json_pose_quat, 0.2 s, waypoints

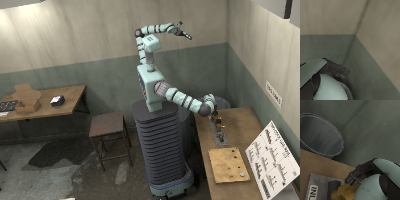R 446 -131 53, -1 -1 -100, 77 63 -1, 36, tips 13 15 104, 18 63 105, 4 63 105. L 426 237 598, 65 -54 -53, -41 -84 36, 81, tips 13 10 103, 18 -89 104, 3 -89 105. Base. Camera -292 -1665 1287, 12 84 -53, 96 -24 -16
{"right": {"position": [0.446, -0.131, 0.053], "rotation": [0.001, -0.427, -0.904, 0.007], "gripper": 0.036, "thumb": [0.013, 0.015, 0.104], "index": [0.018, 0.063, 0.105], "middle": [0.004, 0.063, 0.105]}, "left": {"position": [0.426, 0.237, 0.598], "rotation": [0.260, 0.867, -0.114, 0.409], "gripper": 0.081, "thumb": [0.013, 0.010, 0.103], "index": [0.018, -0.089, 0.104], "middle": [0.003, -0.089, 0.105]}, "base": [0.000, 0.000, 0.000]}

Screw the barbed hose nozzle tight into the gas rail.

{"right": {"position": [0.448, -0.130, 0.054], "rotation": [0.003, -0.247, -0.969, 0.004], "gripper": 0.035, "thumb": [0.012, 0.015, 0.104]}, "left": {"position": [0.427, 0.237, 0.597]}}
